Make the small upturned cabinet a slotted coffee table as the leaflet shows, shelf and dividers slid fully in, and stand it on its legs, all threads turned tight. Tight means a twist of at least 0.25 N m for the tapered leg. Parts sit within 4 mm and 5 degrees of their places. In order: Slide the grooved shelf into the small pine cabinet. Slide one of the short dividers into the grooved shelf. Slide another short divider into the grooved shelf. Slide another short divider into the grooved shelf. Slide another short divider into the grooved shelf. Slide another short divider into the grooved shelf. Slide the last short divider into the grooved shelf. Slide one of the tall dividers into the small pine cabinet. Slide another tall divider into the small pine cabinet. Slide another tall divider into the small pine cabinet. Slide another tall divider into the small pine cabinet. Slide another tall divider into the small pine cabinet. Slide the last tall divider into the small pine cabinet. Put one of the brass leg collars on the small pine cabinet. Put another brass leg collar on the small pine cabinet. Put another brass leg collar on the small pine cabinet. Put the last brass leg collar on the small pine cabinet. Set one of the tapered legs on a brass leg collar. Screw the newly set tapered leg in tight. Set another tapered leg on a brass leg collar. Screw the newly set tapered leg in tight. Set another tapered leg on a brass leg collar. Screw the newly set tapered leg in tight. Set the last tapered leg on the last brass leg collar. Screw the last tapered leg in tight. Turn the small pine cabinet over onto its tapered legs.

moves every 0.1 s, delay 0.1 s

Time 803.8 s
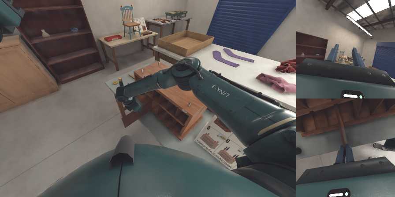C547 R488634349531592525563500422005e533545319 L414492340492454588600500509042e369544242 E489547

hold
hold
R496498497
R492495494
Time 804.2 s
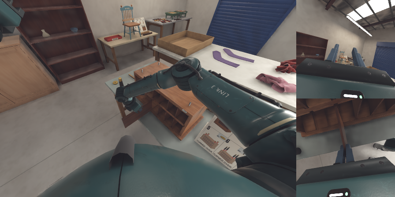C547 R487634348531592526563500422005e533545318 L414492340492454588600500509042e369544242 E489547

R493490494
R497487497
R499491500
R500496500
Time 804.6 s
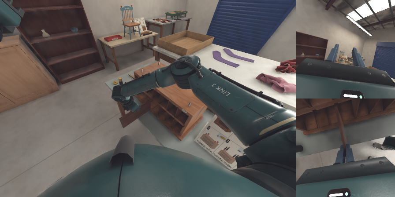C547 R485630347531592526563500422005e532543318 L414492340492454588600500509042e369544242 E489547

hold
hold
hold
R503504502
R505507503
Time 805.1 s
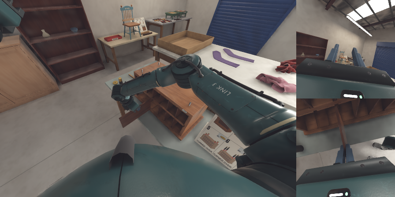C547 R486630347531592526563500422005e533543319 L414492340492454588600500509042e369544242 E489547

R504506502
hold
hold
hold
hold
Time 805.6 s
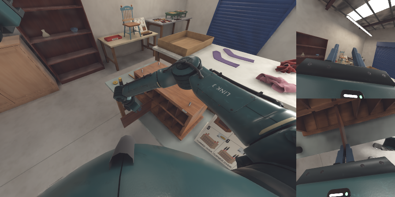C547 R487632347531592526563500422005e533544319 L414492340492454588600500509042e369544242 E489547

R500502501499500501500
R501504501
R502505501499500501500
R502504501
R502504502
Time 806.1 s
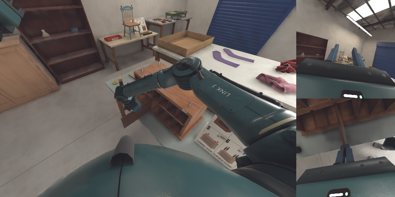C547 R487633348530592524563500423005e534545319 L414492340492454588600500509042e369544242 E489547

R501505502
R501505501499500501500
R502506501
R500500500500500500500
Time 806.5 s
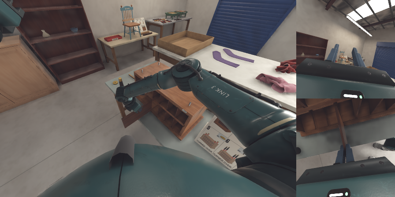C547 R488635349530592524563500422005e534546319 L414492340492454588600500509042e369545243 E489547

hold
R499498500
hold
hold
